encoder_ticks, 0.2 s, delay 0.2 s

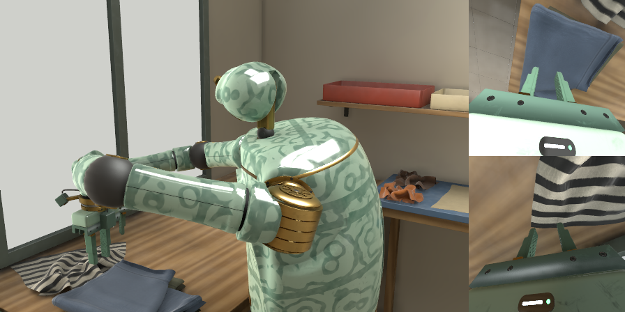R joints 79 60 -71 77 105 -99 -77, 570 -461 48, 5 -6 -100, 84 55 1, 40. L joints 119 3 -106 82 134 -92 74, 515 -37 168, 0 0 -100, -48 -88 0, 33. Torso joints 204. Base. Camera 233 1057 685, -3 -97 -25, -100 4 -1
2943,2730,1246,2926,3237,925,1172,40,3403,2081,840,2980,3577,999,2888,33,204,0,0,2048

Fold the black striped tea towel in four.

2931,2725,1243,2890,3263,939,1288,40,3403,2080,840,2980,3577,999,2888,33,204,0,0,2048
